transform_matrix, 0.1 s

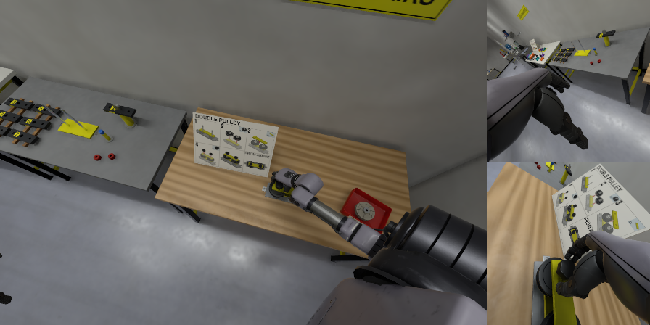R 325 -395 964, -1 -1 -100, 100 -1 -1, 50, tips 16 14 124, 23 80 125, 5 79 125, -11 40 66, -27 38 59. L 592 425 1312, 0 0 -100, -100 0 0, 96, tips 15 12 123, 26 -105 124, 5 -106 125, -16 -106 122, -40 -102 103. Base. Camera 205 -43 1883, 32 -30 -90, -69 -73 0
right matrix: 0.011 1.000 -0.006 0.325 1.000 -0.011 -0.013 -0.395 -0.013 -0.006 -1.000 0.964; gripper: 0.050; thumb: 0.016 0.014 0.124; index: 0.023 0.080 0.125; middle: 0.005 0.079 0.125; ring: -0.011 0.040 0.066; little: -0.027 0.038 0.059
left matrix: 0.001 -1.000 -0.001 0.592 -1.000 -0.001 0.000 0.425 0.000 0.001 -1.000 1.312; gripper: 0.096; thumb: 0.015 0.012 0.123; index: 0.026 -0.105 0.124; middle: 0.005 -0.106 0.125; ring: -0.016 -0.106 0.122; little: -0.040 -0.102 0.103
base: 0.000 0.000 0.000

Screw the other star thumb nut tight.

right matrix: -0.380 0.925 -0.003 0.325 0.925 0.380 -0.002 -0.396 -0.001 -0.004 -1.000 0.965; thumb: 0.016 0.015 0.124; index: 0.024 0.080 0.125; little: -0.027 0.038 0.058
left matrix: 0.001 -1.000 0.000 0.592 -1.000 -0.001 0.000 0.425 0.000 0.000 -1.000 1.312
